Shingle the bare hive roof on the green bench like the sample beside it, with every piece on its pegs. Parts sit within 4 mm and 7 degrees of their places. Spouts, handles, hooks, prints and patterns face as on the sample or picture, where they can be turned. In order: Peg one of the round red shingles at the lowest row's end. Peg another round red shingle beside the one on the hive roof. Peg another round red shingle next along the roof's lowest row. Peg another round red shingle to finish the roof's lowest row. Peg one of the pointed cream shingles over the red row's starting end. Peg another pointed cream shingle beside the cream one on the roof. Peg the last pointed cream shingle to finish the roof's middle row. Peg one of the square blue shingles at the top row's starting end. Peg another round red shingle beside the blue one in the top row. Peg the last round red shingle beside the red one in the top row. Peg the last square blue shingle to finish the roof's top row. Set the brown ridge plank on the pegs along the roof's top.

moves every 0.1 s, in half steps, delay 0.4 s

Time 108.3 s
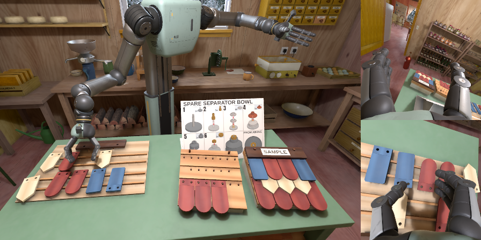C533 R393637392503579438407480469060t500460645i523538646m500538647r477539647e406590510 L635528484520506402407469479126t500576645i523426647m500426647r477426647e603521629

R441528528
R465524516
R486514506
hold
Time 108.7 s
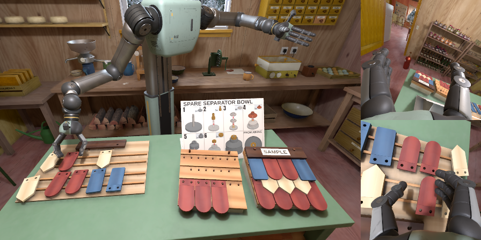C533 R373642403504579438407480468060t500460645i523538646m500538647r477539647e400585517 L635528484520506402407469479126t500576645i523426647m500426647r477426647e604521629

R500500500
hold
hold
hold
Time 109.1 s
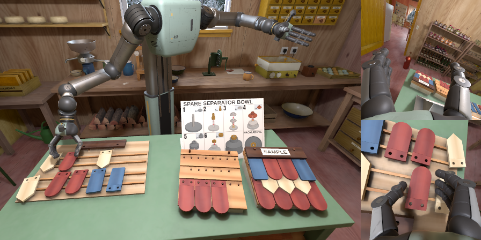C533 R366646406504579438407480468060t500460645i523538646m500538647r477539647e398583517 L635528484520506402407469479126t500576645i523426647m500426647r477426647e604521629

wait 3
R498508499500498500500
R499516497
R499526497
R498532499501500498500t500502499i500498500m500498500r500498500
R498530499t500505499i500495500m500495500r500495500
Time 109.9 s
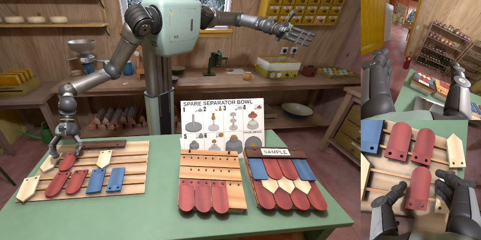C533 R366646406504579438407479468060t500460645i523538646m500538647r477539647e398583517 L635528484520506402407469479126t500576645i523426647m500426647r477426647e604521629

R498520499
R499510502t500505500i500495500m500495500r500495500
Rt500505500i500495500m500495500r500495500
Rt500501500i500500501m500499500r500499500
